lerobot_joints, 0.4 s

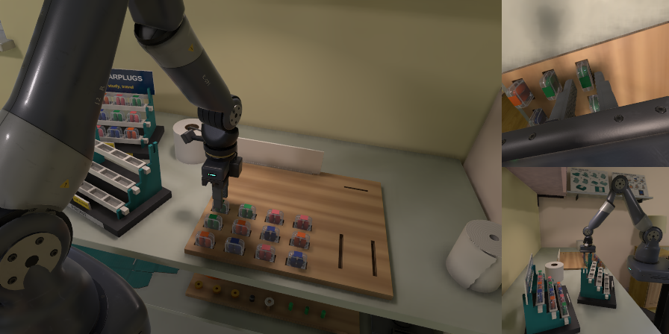R joints 3 43 100 0 37 -109, 466 -19 797, 1 0 -100, 96 29 0, 28. Torso joints 463. Base. Camera -40 -365 1320, 72 39 -58, 50 -86 5
{"j1.pos": 2.7, "j2.pos": 42.7, "j3.pos": 100.1, "j4.pos": -0.2, "j5.pos": 36.9, "j6.pos": -109.5, "grip.pos": 26, "t1.pos": 463.2, "forward.pos": 0.0, "left.pos": 0.0, "turn_left.pos": 0.0}

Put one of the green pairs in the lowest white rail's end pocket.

{"j1.pos": 2.8, "j2.pos": 45.0, "j3.pos": 100.0, "j4.pos": 0.3, "j5.pos": 34.8, "j6.pos": -110.0, "grip.pos": 20, "t1.pos": 463.2, "forward.pos": 0.0, "left.pos": 0.0, "turn_left.pos": 0.0}
